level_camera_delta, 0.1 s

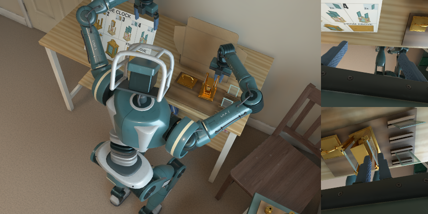R 353 1247 1035, 0 100 0, 88 0 -47, 16. L -28 1054 1232, 0 100 0, 79 0 -62, 110. Base. Camera 1401, 3 83 56, 100 -4 0

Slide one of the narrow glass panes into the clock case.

R510493483501531500500 L500500500 B500500500
